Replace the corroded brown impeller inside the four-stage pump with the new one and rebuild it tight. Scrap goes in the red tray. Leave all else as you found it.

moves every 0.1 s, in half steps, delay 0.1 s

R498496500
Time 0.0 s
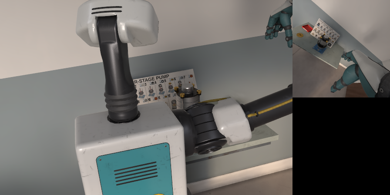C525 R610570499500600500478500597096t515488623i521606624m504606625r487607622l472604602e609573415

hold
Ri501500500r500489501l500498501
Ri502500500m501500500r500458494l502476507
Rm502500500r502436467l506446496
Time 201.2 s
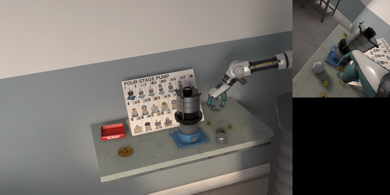C525 R580683588500600499400500495012t515533623i524559625m506561625r490543556l478542551e675614562

R502596498502584500500
R502594498502576500500
R502590498502562500500
R501578496502540498500
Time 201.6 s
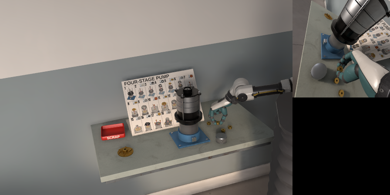C525 R580702588499600499410500544012t514533623i524559625m506561625r490543556l478542551e671633541

R499564496
R498544498
R498528500
R498512500
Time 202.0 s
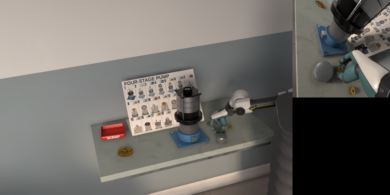C525 R580712588500600500414500551012t514533623i524559625m506561625r490543556l478542551e665638535

R500504498
hold
hold
hold
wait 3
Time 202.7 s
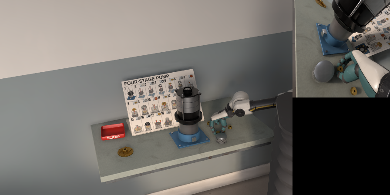C525 R580713588500600500414500551012t514533623i524559625m506561625r490543556l478542551e665638535

R498498500
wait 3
Rt502510497i498493498m500496498
Rt500502500i500498500m500499500
Rt500499500i500502500m500502500
Rt500497500i500504500m500504500
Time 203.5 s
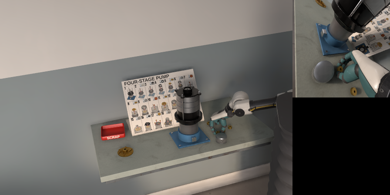C525 R580712588500600500414500551014t514531624i524559626m506562625r490543556l478542551e665638535

Rt500494500i500509500m500507500r500500501l500500501
Rt501480500i500522499m500520500r500498504l500498503
Rt501483500i500524499m500516500r500499504l501497504
Rt501484500i499520498r500498507l500499504
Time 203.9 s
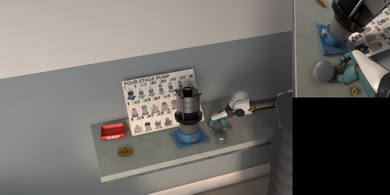C525 R580713588500600500414500551047t515516624i524579625m506578625r490541559l478540554e665638535

Rt500494500i499504500l500500502
Rt500500501i500496501r500500504l500500502
Rt500503500r500500502
Rt500503500r500500502l500500502
